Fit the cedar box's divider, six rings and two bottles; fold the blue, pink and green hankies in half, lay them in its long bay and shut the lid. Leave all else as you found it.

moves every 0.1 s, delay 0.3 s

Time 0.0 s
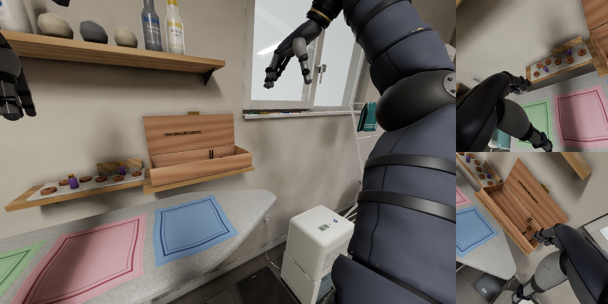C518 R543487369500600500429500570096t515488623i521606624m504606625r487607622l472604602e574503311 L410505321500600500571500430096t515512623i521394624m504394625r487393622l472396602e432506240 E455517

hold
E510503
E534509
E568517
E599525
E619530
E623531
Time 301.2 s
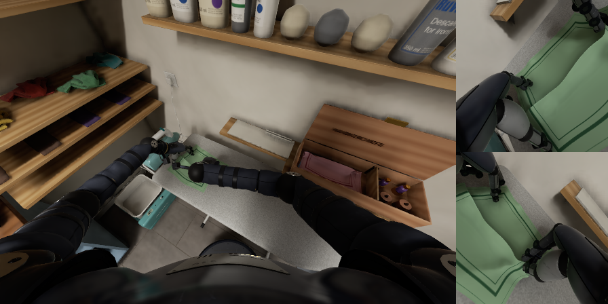C555 R479673340500600500523500597000t515536625i525549625m506550626r490543556l478542551e551611294 L442680365501600500424501435096t515512623i524395625m506394625r490460566l478461559e402608279 E500554

hold
Lm500505502
R500500500
hold
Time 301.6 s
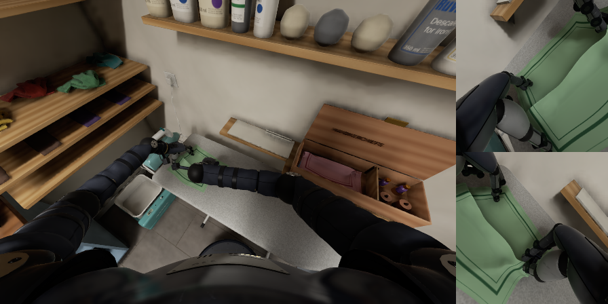C555 R479673340500600500523500597000t515536625i525549625m506550626r490543556l478542551e551611294 L442680365501600501424501435096t515512623i524395625m506394625r490460566l478461559e402608279 E500554

hold
hold
Lm499504501
Lm499504500
hold
Lm500504500
L499503500
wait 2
L499501499
L499499499m500504501
L499497500
L500495500t500496501i500505501m500506500
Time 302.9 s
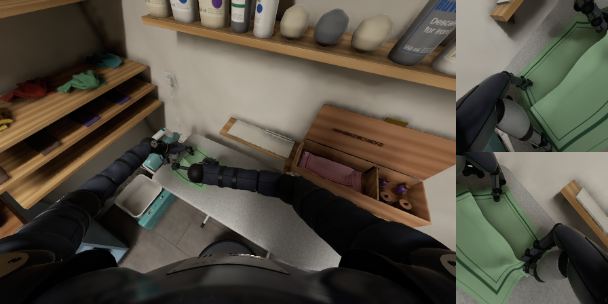C555 R479673340500600500523500597000t515536625i525549625m506550626r490543556l478542551e551611294 L442680365501600500424501435096t515512623i524395625m506394625r490460566l478461559e402608279 E500554

L501494500t500488502i500513501m500512500
L501495499t500489501m500511500
L501496499t500488500i500507499m500512500
L501496500t500490500i500508499m500512500
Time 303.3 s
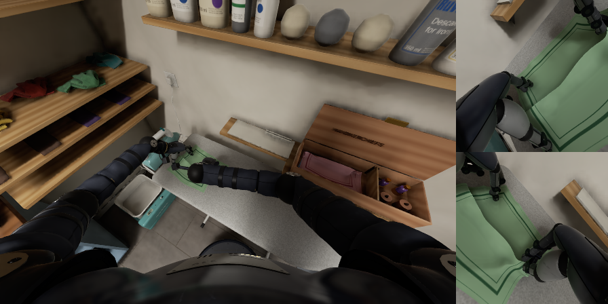C555 R479673340500600500523500597000t515536625i525549625m506550626r490543556l478542551e551611294 L442679365500600500424500435090t515507624i524402627m506402625r490460566l478461559e402608279 E500554

L500497500t500489500i500510500m500512500
L500497500t500488500i500511500m500512500
Lt500490500i500512500m500512500
Lt500490500i500512500m500506500
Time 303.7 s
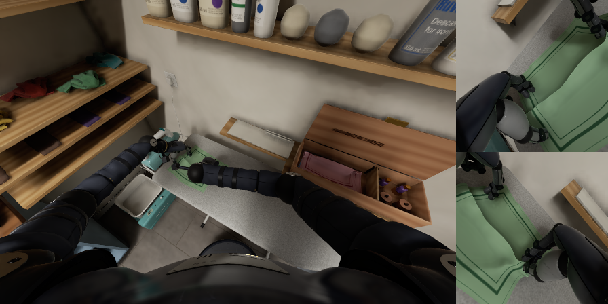C555 R479673340500600500523500597000t515536625i525549625m506550626r490543556l478542551e551611294 L442677365500600500424500435061t515493625i524415626m506418626r490460566l478461559e401607278 E500554

L500500500t500490500i500506500m500506500
Lt500492500i500506500
Lt500495499i499505499m500506499r500500499
Lt500498500i500503500m500501500r499500500
